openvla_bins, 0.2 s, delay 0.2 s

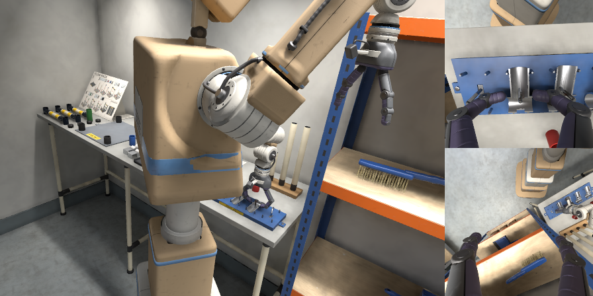R 322 -92 657, -11 92 39, -34 -40 85, 126, tips 0 -74 146, 0 74 147. L 134 230 1132, -11 91 39, -80 -31 51, 40, tips 0 29 130, 0 -28 130. Base. Camera 670, 10 -92 -39

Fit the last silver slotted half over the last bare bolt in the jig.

128 128 128 128 128 128 255 128 128 128 128 128 128 118 101 124 128 128 128 82 128 128 128 128 128 128 128 128 128
